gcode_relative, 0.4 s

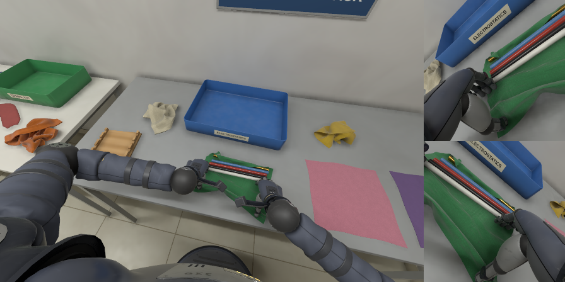R 372 -116 14, 2 5 -100, 100 -4 2, 96, tips 16 -12 123, 22 105 124, 4 106 125, -13 107 122, -28 104 102. L 411 102 14, 0 0 -100, -100 5 0, 57, tips 15 -11 124, 21 -84 125, 4 -83 125, -13 -83 122, -28 -84 109. Base. Head 10 52. Camera 123 13 642, 61 11 -79, 17 -98 0

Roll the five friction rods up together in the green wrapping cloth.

T2 G91 G1 X-3.9 Y-0.5 Z0.2 A0.0 B0.0 C0.0 S70.9
T2 M100 (thumb) -0.2 5.2 0.2
T2 M100 (index) 0.0 -4.9 0.0
T2 M100 (middle) 0.0 -6.8 0.7
T2 M100 (ring) 0.0 -4.4 0.0
T2 M100 (little) -0.2 -5.8 0.1
